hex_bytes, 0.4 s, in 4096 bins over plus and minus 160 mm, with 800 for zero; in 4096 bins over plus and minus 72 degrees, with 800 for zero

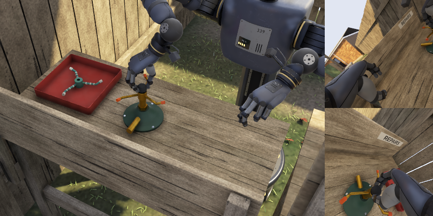R -66 827 926, 0 100 0, -96 0 -26, 22, tips 16 27 124, 25 64 125, 7 64 125, -11 43 56, -22 42 51. L 261 778 728, -26 94 -22, 79 34 52, 44, tips 15 -18 124, 24 -76 125, 6 -76 126, -10 -40 66, -22 -39 60. Camera 980, 0 71 70, 100 -1 0

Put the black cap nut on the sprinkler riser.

7FE8028027FF80BD01ECF8008008008008008008008008008008008008008008007FE8008008008008008BC800800800800800800800800800800800800800800800
